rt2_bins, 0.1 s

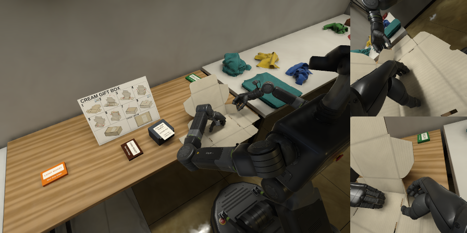R 467 -166 66, -17 76 -63, 96 -3 -29, 37, tips 15 21 124, 21 73 126, 4 73 125, -13 73 121, -28 75 110. L 437 14 16, 1 -2 -100, 2 100 -1, 84, tips 16 4 124, 21 -93 126, 4 -95 125, -12 -96 122, -27 -95 107. Base. Camera -121 620 943, 61 -34 -72, -52 -85 -4

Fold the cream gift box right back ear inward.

0 126 135 129 128 123 129 157 128 128 128 128 128 128 128 128 128 128 128 128 128 128 128 128 128 128 128 128 128 72 128 128 128 128 128 128 128 128 128 128 128 128 128 128 128 128 128 128
